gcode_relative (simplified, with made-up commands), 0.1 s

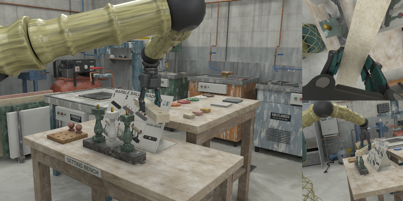R 728 -289 1011, -1 0 -100, 77 -64 -1, 54. Base. Camera -279 -960 1271, 82 54 -19, 55 -83 1

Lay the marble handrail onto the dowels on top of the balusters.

G91 G1 X-2.3 Y22.1 Z7.7 A-0.1 B-0.2 C3.6 S43.9
